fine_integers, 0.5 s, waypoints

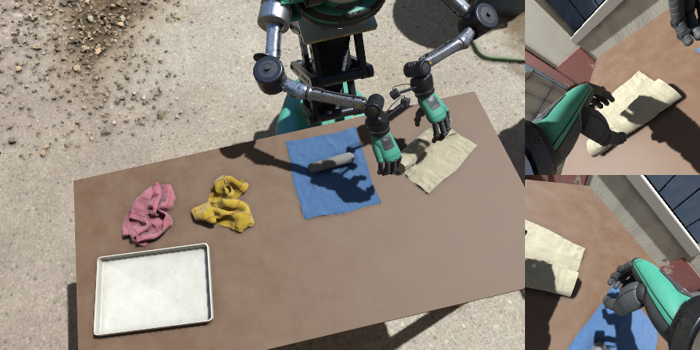R 616 -16 905, 0 0 -100, 97 25 -1, 24, tips 15 27 124, 21 66 125, 4 66 125, -13 67 122, -27 69 109. L 530 158 885, 14 5 -99, -93 -35 -14, 68, tips 15 -6 125, 21 -89 126, 4 -89 125, -13 -88 121, -28 -91 108. Base. Camera 1146 -445 2154, -42 3 -91, 21 97 -7
61620,-1595,90465,-19251,-24817,103,2385,1514,2728,12424,2082,6615,12501,390,6611,12547,-1265,6654,12189,-2720,6917,10948,52967,15823,88536,-24880,17163,-1282,6757,1508,-600,12472,2110,-8850,12557,393,-8865,12537,-1263,-8846,12146,-2776,-9123,10837,0,0,0

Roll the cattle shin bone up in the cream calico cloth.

61618,-1584,90454,-19247,-24816,103,2421,1504,2655,12441,2074,6702,12493,375,6693,12562,-1262,6660,12186,-2773,6853,10983,54401,15485,88214,-27718,18121,1733,5979,1504,-639,12476,2112,-8530,12604,395,-8674,12538,-1267,-8689,12149,-2778,-8855,10921,-8,2,1
